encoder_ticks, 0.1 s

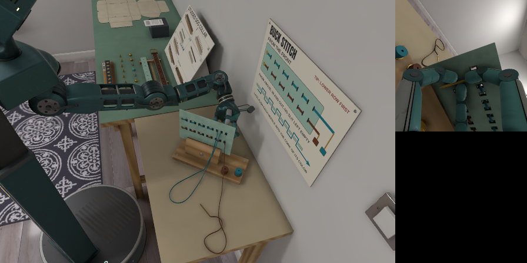R joints 34 70 30 -60 -91 144, 397 -475 159, -90 -41 -14, -40 69 60, 15, tips 0 -16 136, 14 8 136, -13 8 136. Torso joints 472. Base. Camera -194 -753 889, 56 37 -74, 59 -81 4
2433,2847,2384,1361,1009,3689,15,0,-16,136,14,8,136,-13,8,136,472,0,0,2048

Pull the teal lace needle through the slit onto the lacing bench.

2432,2841,2397,1362,1014,3678,19,0,-17,136,15,9,137,-17,11,140,472,0,0,2048
